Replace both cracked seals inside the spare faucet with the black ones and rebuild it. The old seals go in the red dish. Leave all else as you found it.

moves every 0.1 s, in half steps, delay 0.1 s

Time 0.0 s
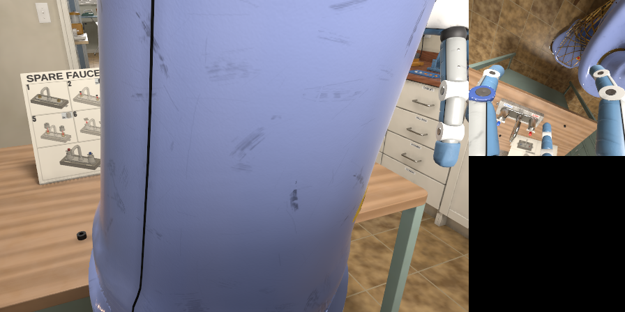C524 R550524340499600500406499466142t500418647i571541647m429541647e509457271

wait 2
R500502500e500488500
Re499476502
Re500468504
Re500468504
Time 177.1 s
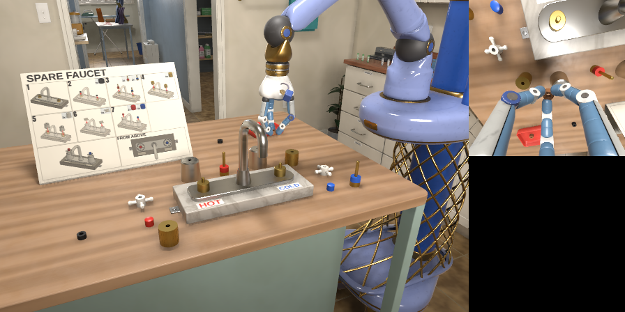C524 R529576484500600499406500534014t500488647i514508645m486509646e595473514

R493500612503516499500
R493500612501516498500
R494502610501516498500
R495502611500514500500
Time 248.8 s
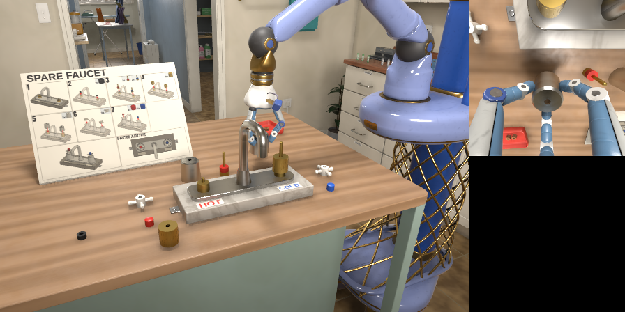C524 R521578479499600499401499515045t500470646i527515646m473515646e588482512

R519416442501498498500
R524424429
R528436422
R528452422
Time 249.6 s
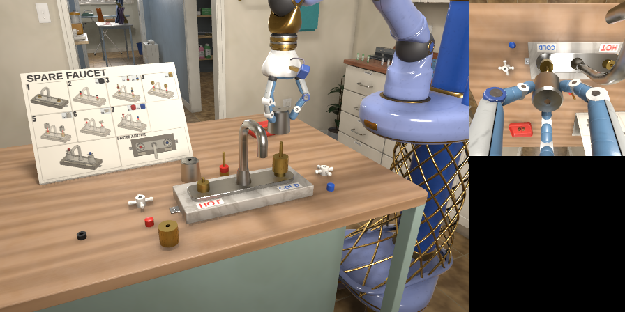C524 R530557451500600500401500514045t500470646i527515646m473515646e594485501

R505510487
R502506496
hold
hold
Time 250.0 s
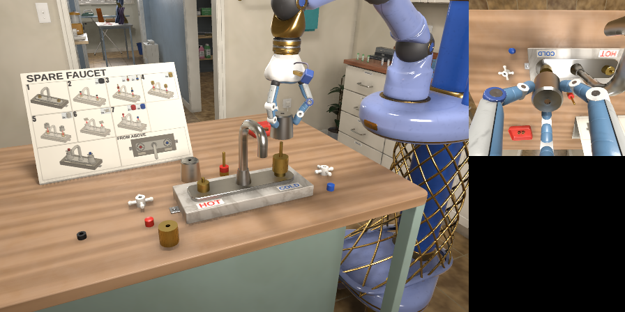C524 R531559449500600500401500514045t500470646i527515646m473515646e594487500

hold
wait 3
R500512500i489496496m511494496
R500528500
R502542501
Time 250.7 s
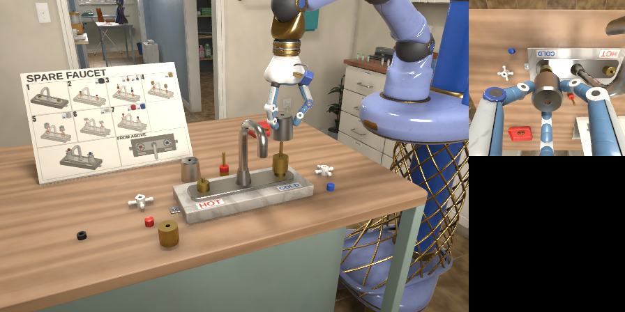C524 R531562449500600500401500514045t500470646i527516646m473515646e593487499

R502550501
R502548501
R500542500
R501530503
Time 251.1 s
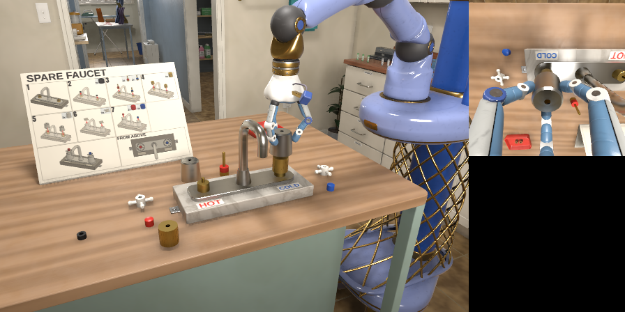C524 R531572449500600500401500514045t500470646i527516646m473514646e593490498

R501518503
R500508500
hold
hold
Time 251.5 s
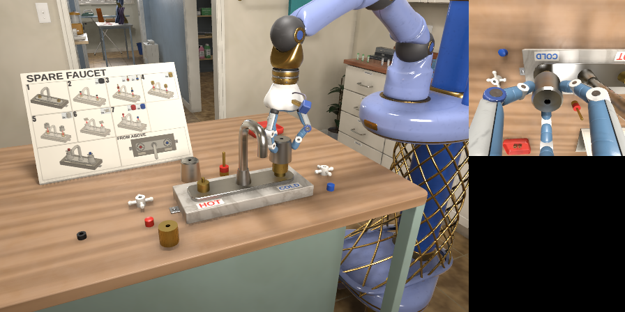C524 R531575449500600500401500514045t500470646i527516646m473514646e592490498

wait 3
R501502503
R501506503
R500508500
R500510500
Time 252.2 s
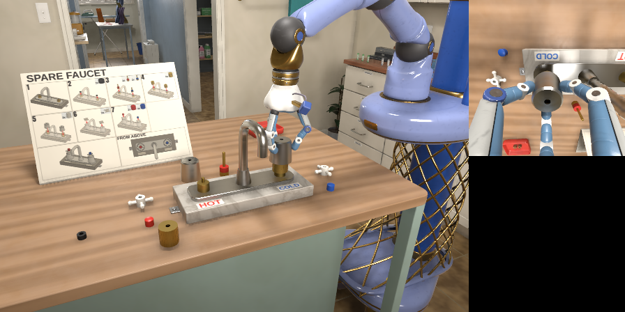C524 R531576450500600500401500514045t500470646i527516646m473514646e592490498

R500510500
R500508500
R500508500
R500510500t500508497i490495497m512495496
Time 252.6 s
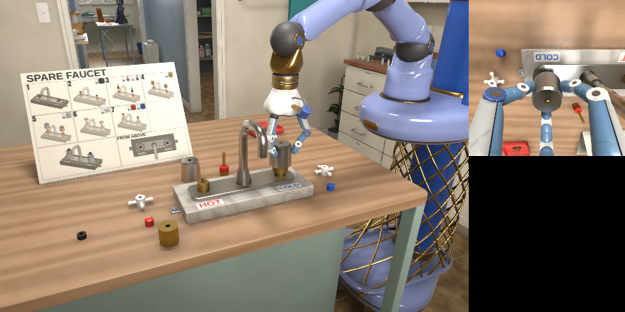C524 R531578450500600500401500514045t500470646i527516646m473514646e592491498

R500510500
R500510500
R502510501
R502510501
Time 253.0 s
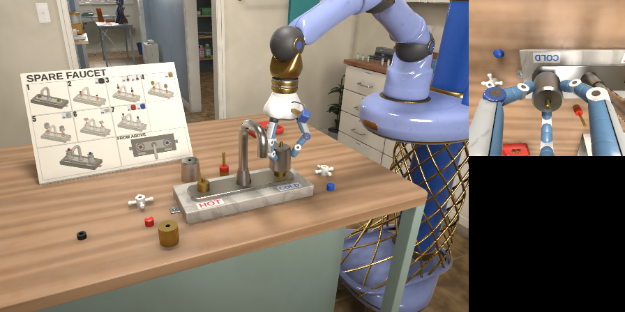C524 R531581449500600500401500514045t500470646i527516646m474515646e592492497

R500510500
R500510500
R500510500
R500510500
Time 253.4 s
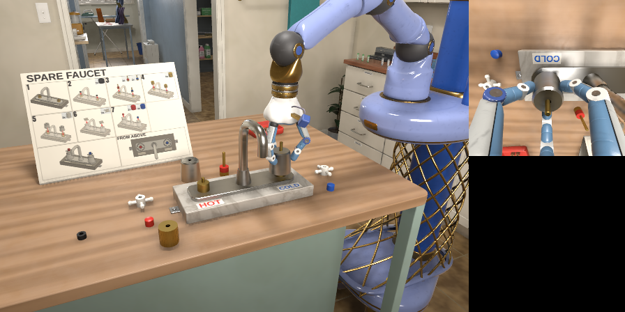C524 R531583449500600500401500514045t500470646i527516646m474515646e591493497

R500510500
R500510500
R502508501
R500504500
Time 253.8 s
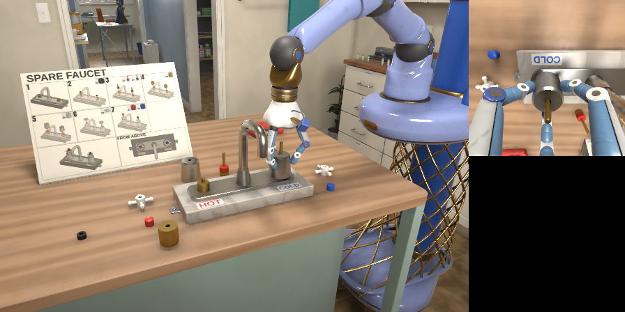C524 R531585449500600500401500514045t500470646i527516646m474515646e591494497

hold
R500500500
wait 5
Rt500507498i490496497m510494497
R500500500500498500500t500503499i495498499m504497499
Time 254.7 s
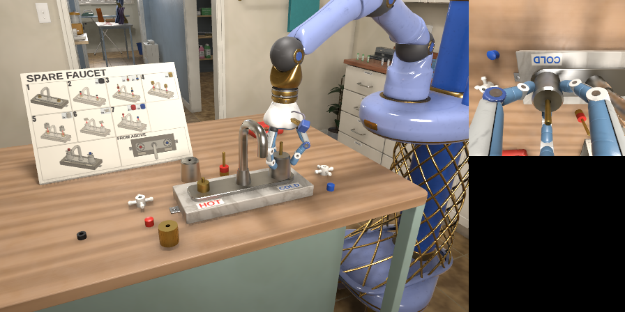C524 R531585449500600500401500514045t500470646i527516646m473515646e591494497

Rt500499500i501500500m500501500
R500498500500502500500t500499500m499501500
R500486500t500498500i502501500m499501500
R500470500t500498500i502501500m498501500
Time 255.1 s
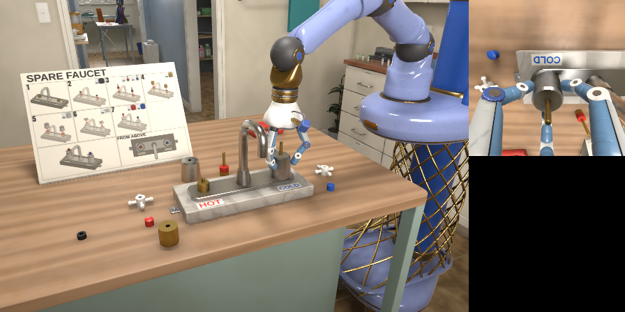C524 R531584449500600500401500514049t500468646i529516646m472516647e591494497

R501450503t500496500i503502500m497502500
R501438503t500495500i504503500m495503500
R500436500t500495500
R502438501501502498500
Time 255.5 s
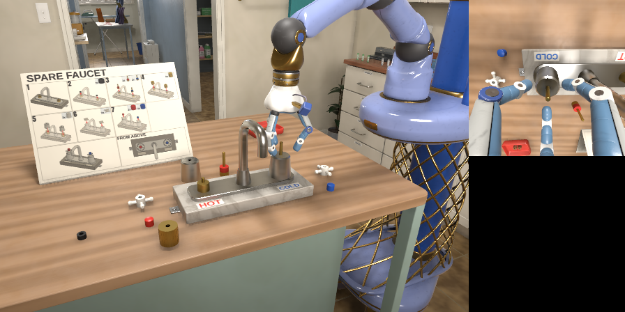C524 R531572449500600500401500514058t500463646i533519646m468518647e593489499

R518454509501512498500
R534472521500524500500
R555492529500528500500
R569510537501530498500
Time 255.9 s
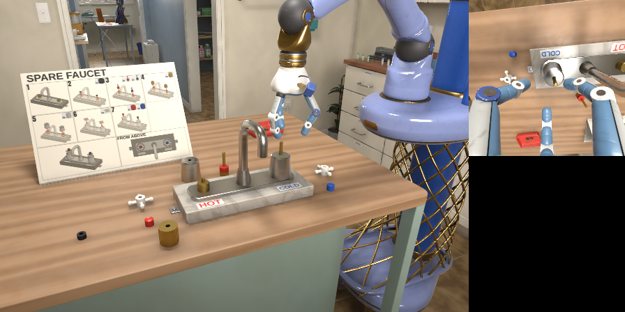C524 R538566453500600500404500528061t500462646i533519646m467519647e599479501

R576528540501530498500t500499501
R575540542500530500500
R571552540500530500500
R563562536501530498500
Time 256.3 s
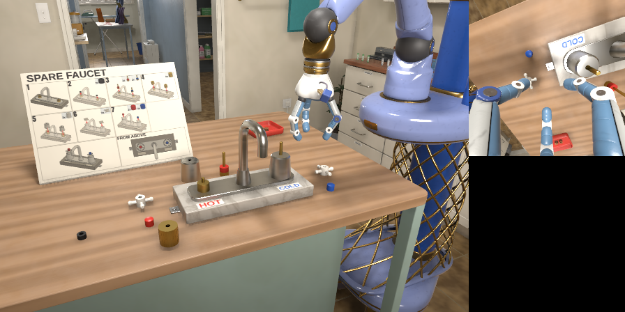C524 R554574462499600499413500549062t500461647i533519646m467519647e609469505

R551566527501530498500
R537566520501530498500
R523558512501530498500
R512548507500530500500
